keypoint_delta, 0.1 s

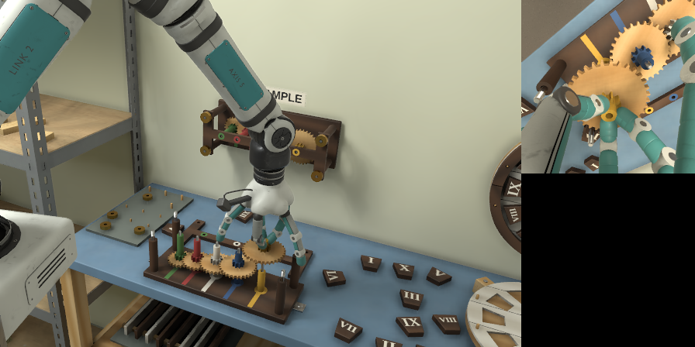R 42 541 821, 2 100 6, 38 -7 92, 9, tips 0 -12 145, 89 -29 145, 8 11 146, -7 11 145, -89 -29 145. Base. Camera 688, 3 43 90, 100 -6 0

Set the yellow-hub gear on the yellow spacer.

R500503500503500509496501492t500509495i500500500m489490491r512493492l500500500 B500500500
